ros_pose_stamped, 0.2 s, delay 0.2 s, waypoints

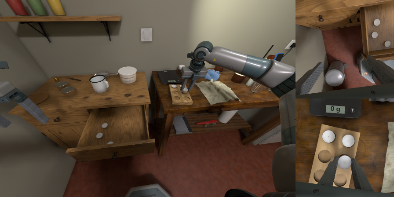R 635 -325 199, 21 -2 -98, -10 -100 0, 37. L 423 438 266, 0 0 -100, 0 -100 0, 128. Base. Head -7 41. Camera 138 -10 590, 74 -9 -66, -12 -99 0
right_pose: {position: {x: 0.6353, y: -0.3246, z: 0.1986}, orientation: {x: 0.993, y: -0.048, z: 0.104, w: 0.007}}
right_gripper: {position: 0.0368}
left_pose: {position: {x: 0.4227, y: 0.4382, z: 0.2661}, orientation: {x: 1.000, y: 0.000, z: -0.001, w: 0.000}}
left_gripper: {position: 0.1280}
base: {forward: 0.0000, left: 0.0000, turn_left: 0.000}
head: {pan: -0.123, tilt: 0.722}

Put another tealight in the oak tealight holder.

right_pose: {position: {x: 0.6363, y: -0.3242, z: 0.1897}, orientation: {x: 0.993, y: -0.048, z: 0.105, w: 0.007}}
right_gripper: {position: 0.0347}
left_pose: {position: {x: 0.4232, y: 0.4391, z: 0.2659}, orientation: {x: 1.000, y: 0.001, z: 0.000, w: 0.000}}
base: {forward: 0.0006, left: 0.0000, turn_left: 0.000}
